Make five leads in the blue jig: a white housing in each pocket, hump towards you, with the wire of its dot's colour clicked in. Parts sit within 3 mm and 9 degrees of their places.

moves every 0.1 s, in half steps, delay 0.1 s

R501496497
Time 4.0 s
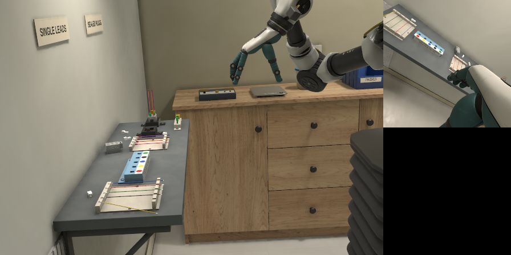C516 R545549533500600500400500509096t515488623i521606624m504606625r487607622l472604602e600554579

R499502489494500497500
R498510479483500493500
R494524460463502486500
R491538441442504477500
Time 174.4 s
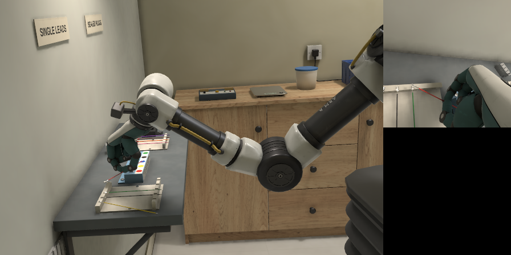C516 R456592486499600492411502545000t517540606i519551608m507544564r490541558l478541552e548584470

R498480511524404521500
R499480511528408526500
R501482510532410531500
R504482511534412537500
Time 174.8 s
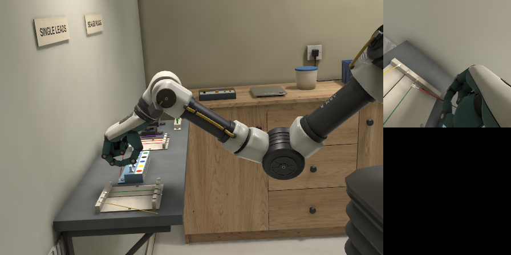C516 R455588489484599505403486480000t517540606i519551608m507544564r490541558l478541552e555583485

R508480510535414541500
R510478511535420547500
R513476513537424553500
R515476514537432557500
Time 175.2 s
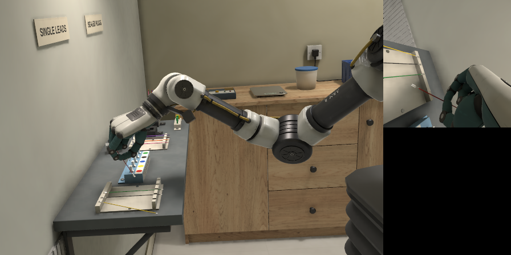C516 R455584491452587511436474427000t517540606i519551608m507544564r490541558l478541552e566578502

R518472515535440560500
R520470514534452560500
R519468517534460560500
R518470515530470557500
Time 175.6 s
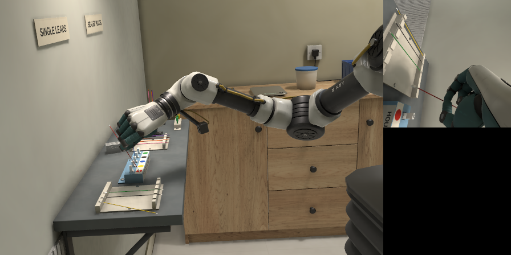C516 R457578494419558504480479404000t517540606i519551608m507544564r490541558l478541552e578568516

R516470516530480555500
R513474514526488550500
R506480513523494543500
R500492506517498530500
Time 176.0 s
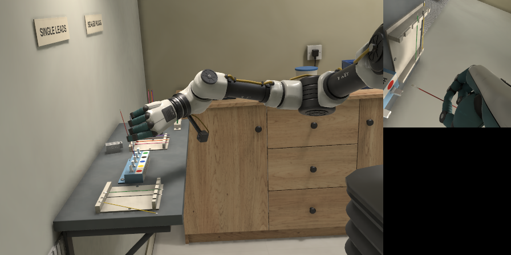C516 R459572497403525501497494400000t517540606i519551608m507544564r490541558l478541552e585558524

R494504502510498516500
R493506498504498507500
R497504497
hold
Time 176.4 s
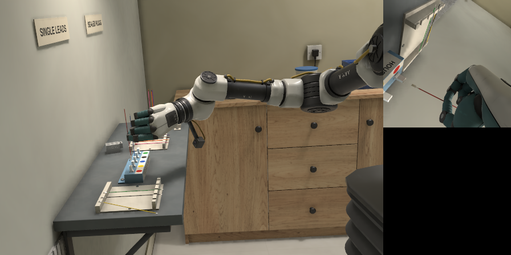C516 R457573498401515502498500400000t517540606i519551608m507544564r490541558l478541552e585560523

R501500497
R501498497
hold
hold
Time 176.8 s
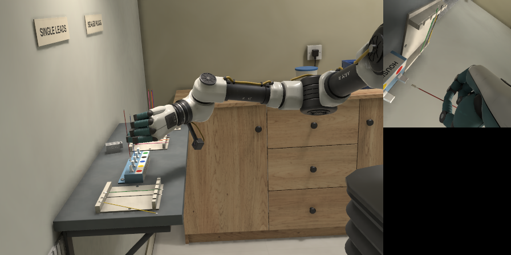C516 R457573498401515501499500400000t517540606i519551608m507544564r490541558l478541552e585560522

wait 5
R501498497497502503500
R501502497495502504500
R501506497494502502500
R501508497
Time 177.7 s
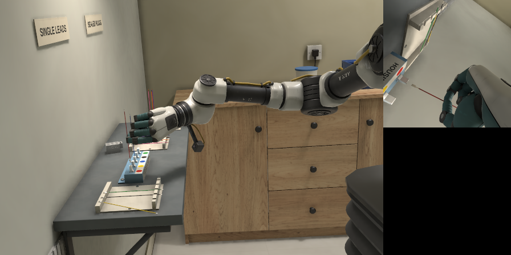C516 R457574498401513502497497400000t517540606i519551608m507544564r490541558l478541552e585561522

R501508497
R501508497
R503508497
R503508497
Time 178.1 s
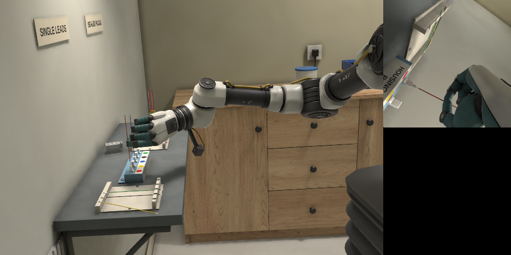C516 R457577498401513502497496400000t517540606i519551608m507544564r490541558l478541552e585562521

R501508497
R501508497
R501508497
R501508497
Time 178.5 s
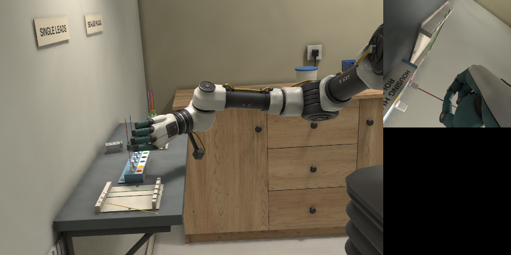C516 R457579498401513502497497400000t517540606i519551608m507544564r490541558l478541552e585564520

R501506497
R501502497
R501500497
hold
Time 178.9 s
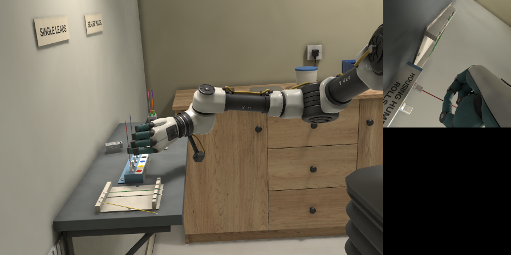C516 R457581498401513502497497400000t517540606i519551608m507544564r490541558l478541552e585565520

hold
Rt501504498m500500501r500501500
Rm500500502r500500502l501500502
Rm500500504r500500503
R502500499r500499503l500499503
R502502499m500500503
R501506497
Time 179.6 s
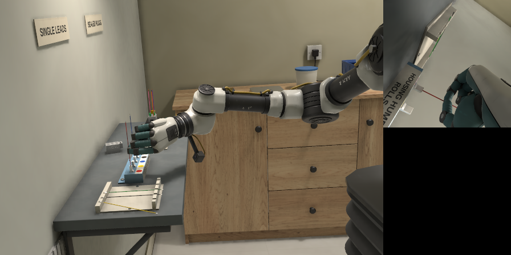C516 R457581498401513502497497400000t517540606i519551608m507544568r490541561l479540555e585565520

R501506497r500500501
R501506497
hold
R501500497
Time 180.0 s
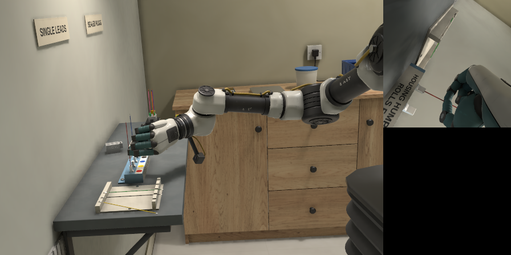C516 R457582498401513502497497400000t517540606i519551608m507544569r490541562l478540556e585566519

R501496497
R501492497
hold
hold
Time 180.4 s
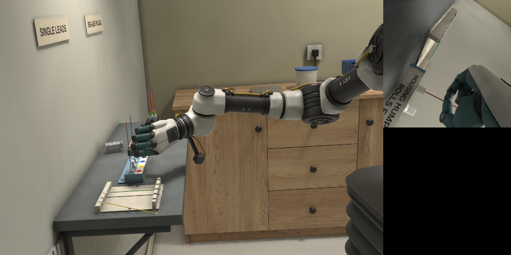C516 R457582498401514502497497400000t517540606i519551608m507544569r490541562l478540556e585565520

R501494497
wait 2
Rt501502499i500498499
Rt500501500i500499500
Rt500498500i500502500
Rt500496500i500504500
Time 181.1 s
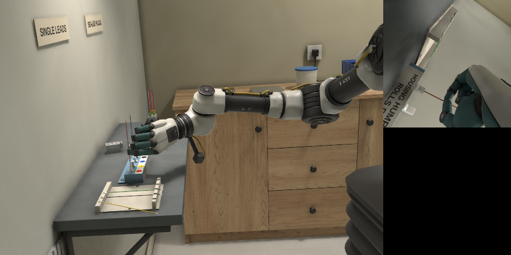C516 R457582498401513502497497400000t517540606i519551608m507544569r490541562l478540556e585565520

hold
Rt500499500i499504500m500500502r500500502l500500502
Rm500500503
Rr500500502
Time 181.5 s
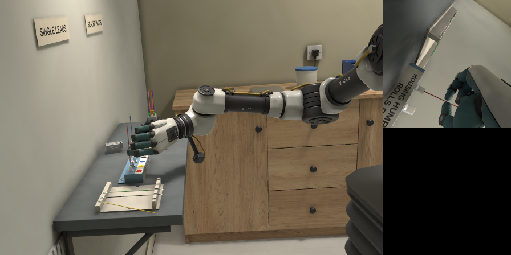C516 R457582498401513502497497400000t517537606i519556608m507544571r490541563l478539557e585565520

Rm500500502r500500502l501500502
hold
Rm499500502r500499501
Rt500503500i500497500r500499501
Rt500504500i501495500m500500501
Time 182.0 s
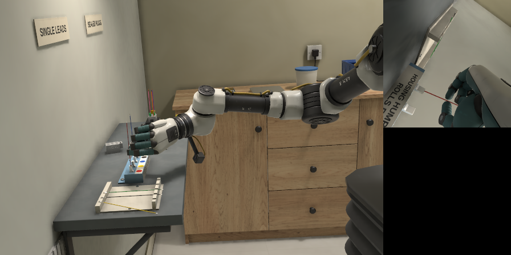C516 R457582498401513502497497400000t517538606i518557608m506544574r490540566l479539559e585565520

Rt500504500
Rt500501500i500498500
Rt500502498i500497498m500500499r500500499
Rt501508495i501492495m500500497r500500497l500500498
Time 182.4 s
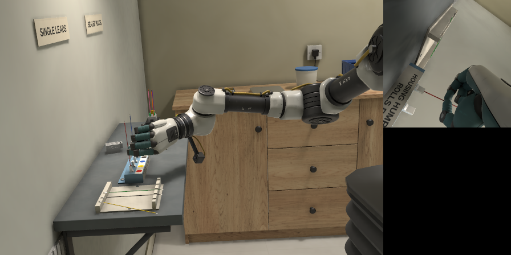C516 R457582498401513502497497400000t517541606i519553608m507544574r490540566l479539559e585565520

Rt502511493i503489493
R501498497500502500500t502513492i503488492m500500497r500500497l501500497
R501498497500508500500t503514491i503487492m500500497r500500497
R503500497500508500500t503515490i503487491m500500497r500500497l501500498
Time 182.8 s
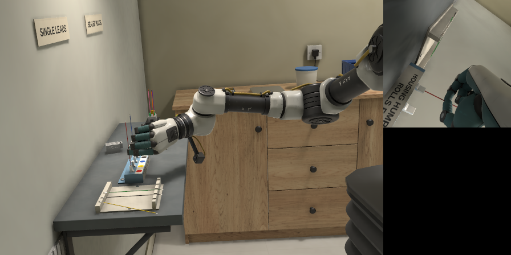C516 R457582498401513504495497400000t517541606i519552607m507544570r491540562l479540556e585566520

R503504497500506500500m500500497r500500497l500500498
R501506497m500500497r500500497l500500498
R501508497
Rm500500497r499501498l500501498
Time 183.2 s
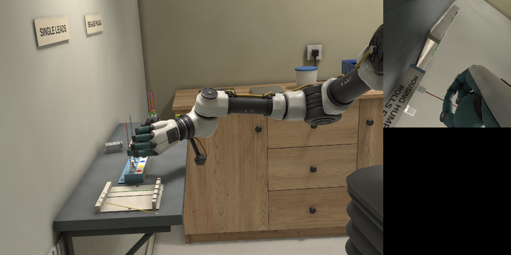C516 R457582498401513507493497400000t517541606i519552608m507544566r491540559l479540554e586566519

hold
R499504498
R499500498m500501498r500501499l500501499
R499498498
hold
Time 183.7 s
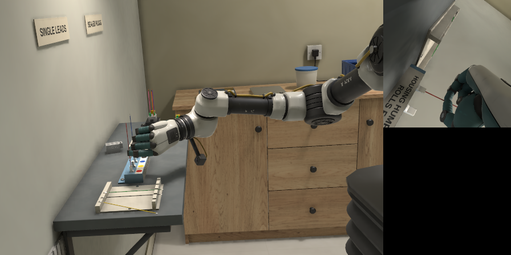C516 R457582498401513507493497400000t517541606i519552608m507545563r490541557l478541552e586566519

Rr500501499l500501499
hold
hold
R503500497t502509494i502492495
Rt500502499i500498499
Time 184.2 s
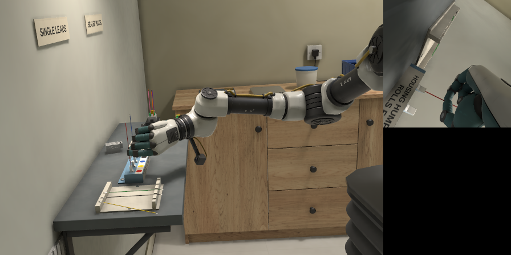C516 R457582498401513507493497400000t517541606i519552608m507545563r490542556l478542551e586566520

R506498498t500498500i500502500
Rt500496500i499504500
R508498497t500493501i499507500m500499502r500499502l500499501
R511496494499500498500t500495500m500499506r500499504l501497503
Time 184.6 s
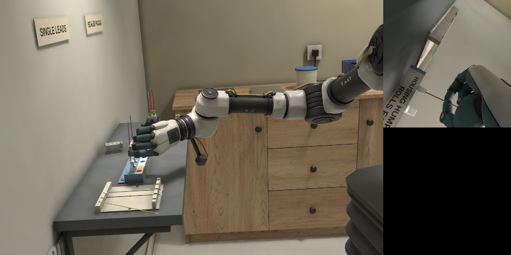C516 R458582498401514507493496400000t517539606i519555608m507545563r490542556l478542551e587565520

R517498488495496491500m500498507l500499503
R520504478492492482500m500499507r500499506l501499505
R515510469484490467500m500500502
R507516464481492456500m499500502r500500504l500500503
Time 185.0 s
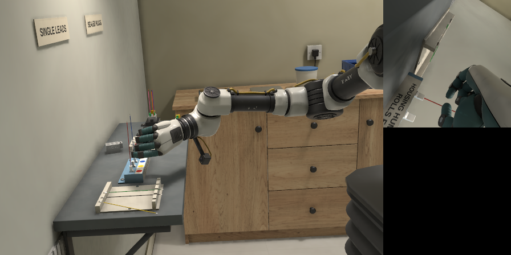C516 R461584496403522503496493400001t517535606i518559608m507543571r490540562l479540556e587563521

R495516461475500447500m499500502r500500502l500500502
R489514463476508443500r500500502
R486512465475520441500m500501502
R483512468473530441500l500499501
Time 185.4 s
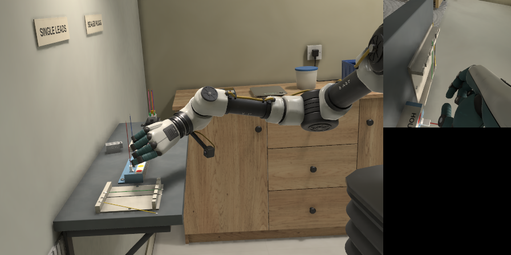C516 R461589489417555497490479403001t517535606i518560608m506543573r490540565l479540558e579573513

R483512470471542440500
R483510474471554440500m500500501
R483508476469564441500m500500501
R484506478470570445500
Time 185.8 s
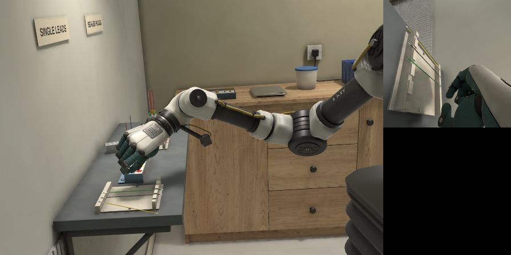C516 R458593483446584504452473417002t517535606i518560608m506543574r490540566l478539559e568583497

R485504482470576449500
R488504483469582454500
R493504486471586459500
R497502484475588464500
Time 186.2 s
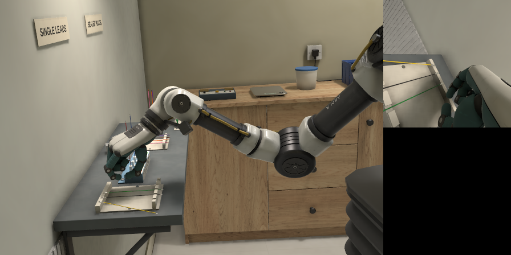C516 R456595480480598503411483459002t517535606i518560608m506543574r490540566l478539559e556587480

R499500485477590470500
R502498487480592473500
R506498487482594479500
R508498487485594482500
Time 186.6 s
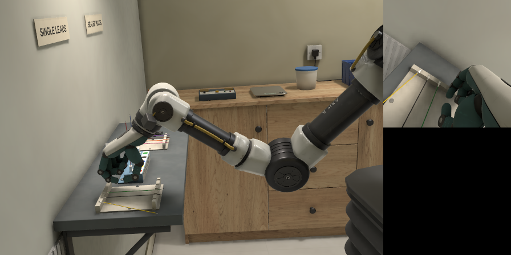C516 R456596477500600492402501520002t517535606i518560608m506543574r490540566l478539559e549586465

R512496485490594489500
R514494487495596491500
R519492483501598497500
R521490480507598502500
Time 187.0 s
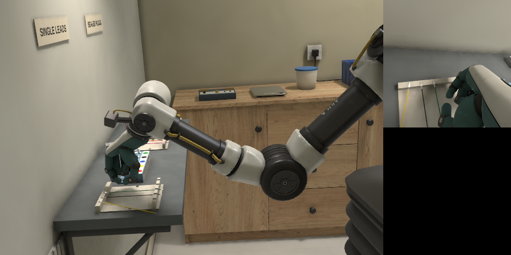C516 R459595474499599484435511575002t517535606i518560608m506543574r490540566l478539559e544584451

R522490478511590507500
R521490480513580508500
R518492483513560508500
R513492487511540507500
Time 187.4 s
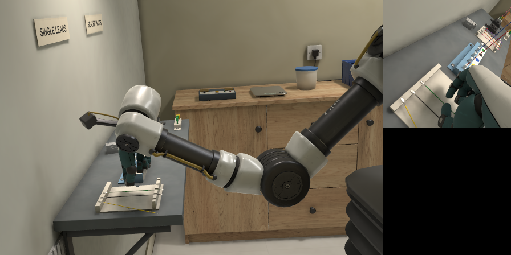C516 R462594470488599495488504599002t517535606i518560608m506543574r490540566l478539559e542581440

R508496493506522504500
hold
hold
hold
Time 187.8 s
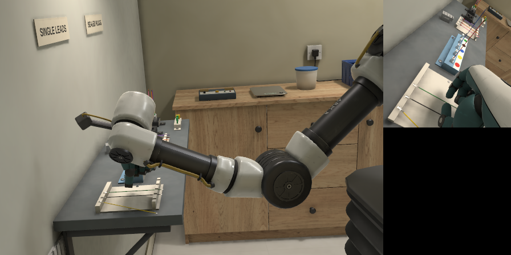C516 R463593469485599500502500600002t517535606i518560608m506543574r490540566l478539559e542581438

hold
R503500501
R502504506
R503512509
R504518511
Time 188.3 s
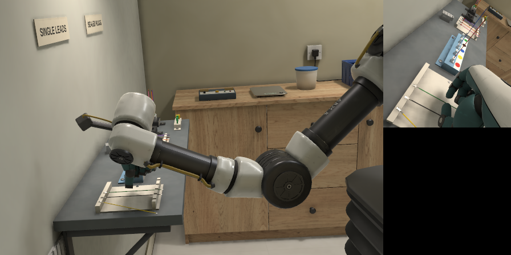C516 R463595470485599500502500600002t517535606i518560608m506543574r490540566l478539559e542581439

R503522509
R502520506
R503514501
R502508499
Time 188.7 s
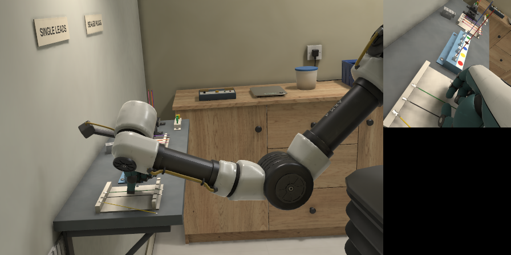C516 R463599472485599500502500600002t517535606i518560608m506543574r490540566l478539559e544583440

hold
hold
hold
Rt501504500i501495500
hold
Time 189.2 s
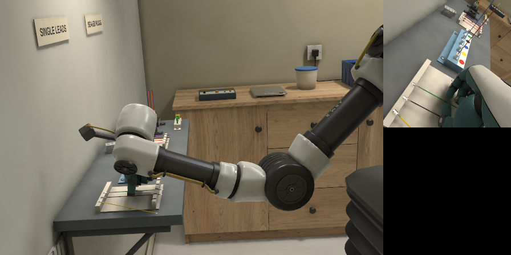C516 R463600472485599500502500600000t517536606i518559608m506543574r490540566l478539559e544583440

Ri500495500
Ri500495500
Rt500501501
Rt500503500
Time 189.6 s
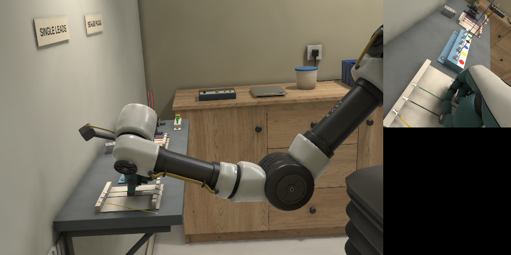C516 R463600472485599500502500600000t518539606i519553608m506543574r490540566l478539559e544583440

Rt499504500
Rt500500499
Rt500501498i501496497m500500498r500501499l501500499
Rt501502498i501495497m500500497r500500497l501500497
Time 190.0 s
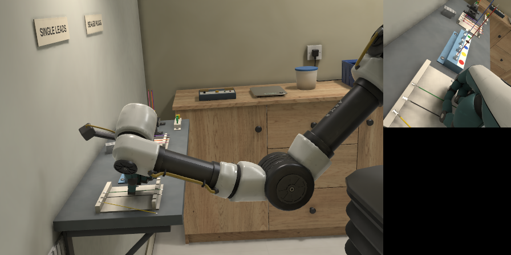C516 R463600472485599500502500600000t518540606i519551608m506543574r490540566l479539559e544583440

Rm500500497
Rm500500497r500500497l501500497
R502494499m500500497r500500497
R502492499m500500497r500500497l500500498
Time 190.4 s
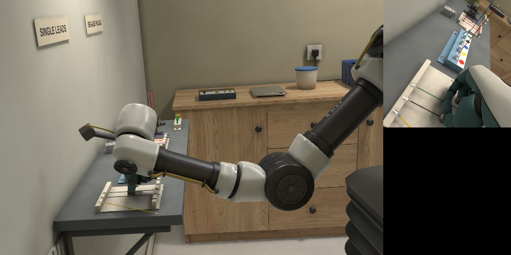C516 R463600472485599500502500600000t518540606i519551607m506543569r491540562l479539555e544583440

R503486503499496498500m500500497r500500497l500501498
R505478509497488497500
R511474519491472493500m500500497r499501498l500501499
R519476536487450487500
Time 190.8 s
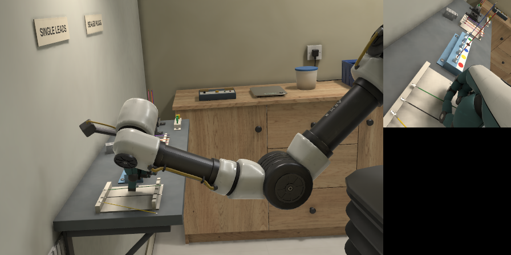C516 R464597474488599496493503600000t518540606i519551607m506543566r490540559l479540553e544583443

R527480548487430481500
R536482555490414478500m500501499r500501499l500501499
R540482554494404477500
R541482551498400477500
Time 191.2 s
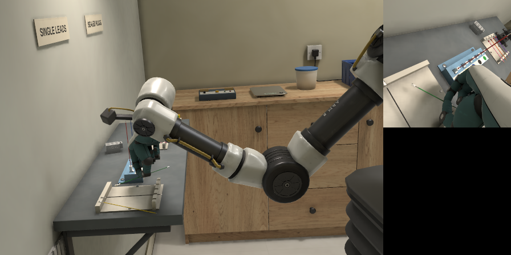C516 R471594484507599488443514581000t518540606i519551607m507544564r490541558l478541552e548586460

R536482549504398480500
R532482548509398482500
R525480547511398488500
R518478545510398492500
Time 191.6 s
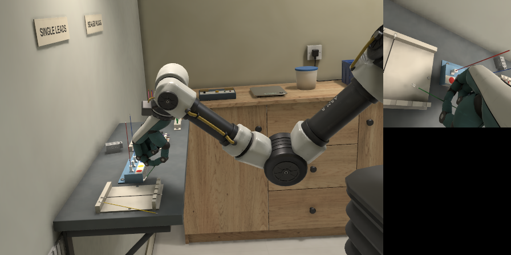C516 R477591495523597504406521528000t518540606i519551607m507544564r490541558l478541552e553584480

R510480547511396496500
R504482547509398501500
R497484546507400508500
R494486544505400515500
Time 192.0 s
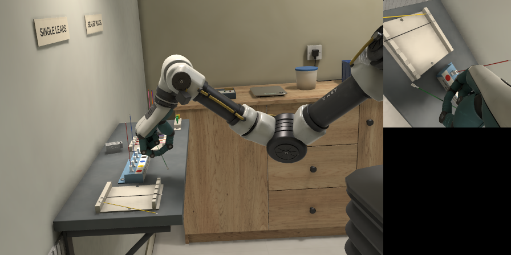C516 R478588505513596525410522462000t518540606i519551607m507544564r490541558l478541552e559577498

R492486543504400524500
R490486544502404531500
R487484543502410542500
R485482543501416551500
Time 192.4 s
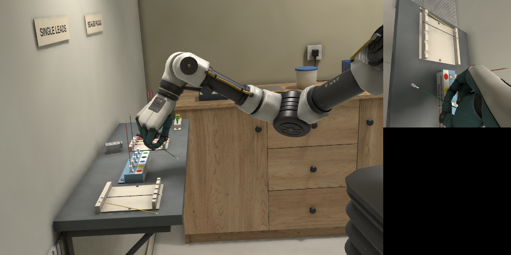C516 R474586514477594525449510414000t518540606i519551607m507544564r490541558l478541552e568565513

R487478541501428557500
R487472541501442563500
R486468539501452570500
R484462539502464573500
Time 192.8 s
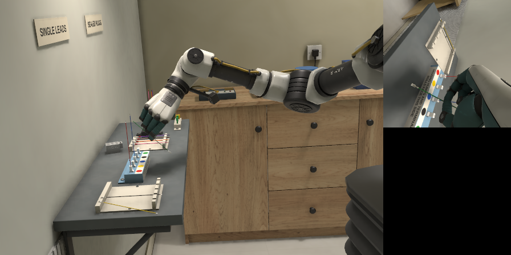C516 R469581522434575507489499401000t518540606i519551607m507544564r490541558l478541552e577554523

R484460539501476578500
R483460537503488577500
R480464534504498573500
R475476526505502558500
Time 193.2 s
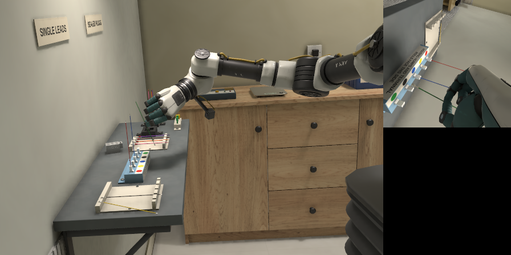C516 R464572530405533500500498400000t518540606i519551607m507544564r490541558l478541552e583548527

R472490518504504541500
R473502507503502522500
R481510500
R490508495
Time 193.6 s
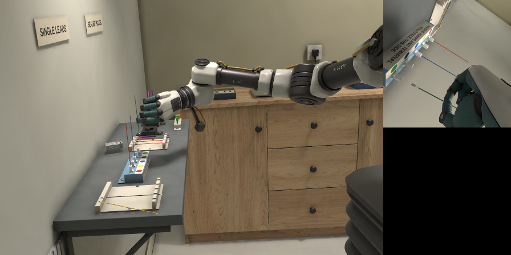C516 R458572533401514502498500400000t518540606i519551607m507544564r490541558l478541552e578554523

R499504496i500497499r500501499
hold
R503498497
hold
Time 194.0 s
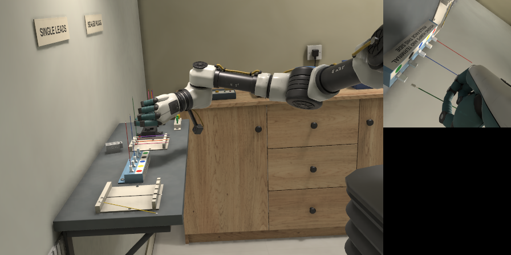C516 R458573533401515502498500400000t518539606i519550608m507544564r490542557l478541552e577555522

hold
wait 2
R505498496498500501500
R505502496
R504506499498500501500
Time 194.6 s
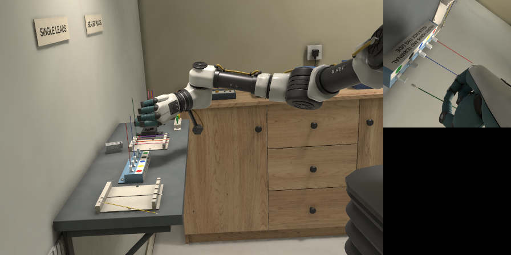C516 R458573532401514502498499400000t518539606i519550608m507544564r490542557l478541552e577555522

R503506497
R503508497t502504498
R503508497
R504508499
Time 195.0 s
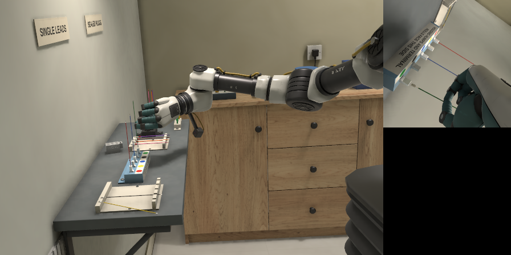C516 R458576532401514501498499400000t518539606i519550608m507544564r490542557l478541552e577556522

R503494497
hold
R501492497
hold
